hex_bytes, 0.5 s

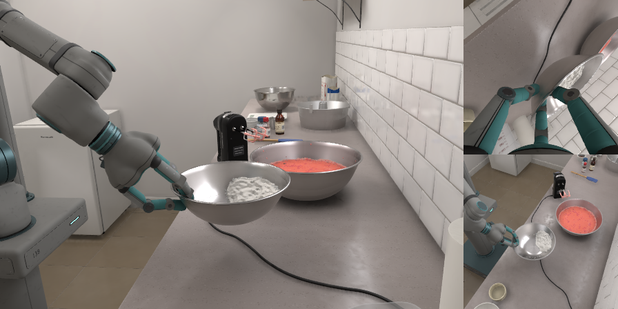R -112 308 740, 65 73 22, 68 -68 26, 0, tips 0 -12 178, 7 5 178, -6 6 178. Camera 451, -1 28 96, 100 5 0

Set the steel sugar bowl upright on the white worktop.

7AB4A49BF7EC6FD901E88800800800800800800800800800
